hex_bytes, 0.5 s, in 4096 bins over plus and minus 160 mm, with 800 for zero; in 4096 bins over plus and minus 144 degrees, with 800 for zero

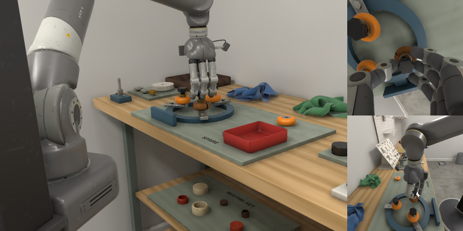R 73 284 1231, 0 100 -1, 16 -1 -99, 29, tips 0 -25 175, 30 19 177, 0 27 179, -30 19 177. Base. Camera 390, -2 28 96, 100 6 0

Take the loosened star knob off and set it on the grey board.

7E780A8078028044AEE92800800800800800800800800800800800800800800800
